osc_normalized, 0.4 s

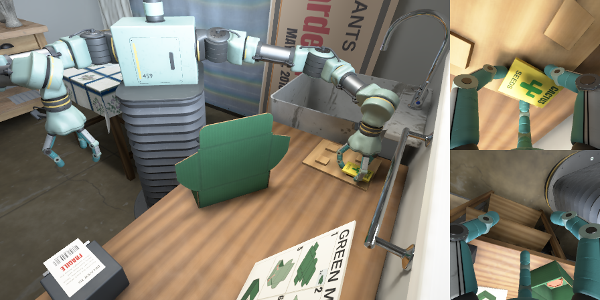R 423 -201 918, 0 0 -100, -64 77 0, 85, tips 0 -51 146, 44 25 147, -44 25 147. L 419 650 796, 0 0 -100, -27 96 0, 63, tips 0 41 147, 32 -19 146, -35 -21 147. Base. Camera 1028 166 1362, -80 6 -60, 8 100 0

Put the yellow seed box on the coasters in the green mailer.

[0.000, 0.000, 0.000, 0.000, 0.000, 0.000, -0.21, 0.000, 0.000, 0.000, 0.000, 0.000, 0.000, 0.000, 0.000, 0.000, -0.003, -0.003, 0.196, 0.000, 0.000, 0.000, 0.32, 0.000, 0.000, 0.000, 0.000, 0.000, 0.000, -0.007, 0.011, 0.000, 0.000, 0.000, 0.000]
